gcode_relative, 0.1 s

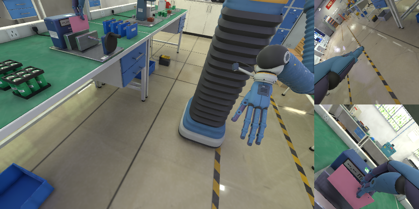R 405 -922 980, -1 -26 -97, 6 -96 25, 0, tips 15 35 144, 23 48 142, 6 47 142, -10 46 138. L 679 18 799, 0 0 -100, -100 0 0, 31, tips 62 -120 83, 27 -161 111, 4 -172 117, -18 -162 112. Camera 1154 -184 1181, -72 -21 -67, -35 93 8

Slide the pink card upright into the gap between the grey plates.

T1 G91 G1 X0.1 Y0.4 Z-4.6 A0.2 B-0.1 C-0.7 S0.0
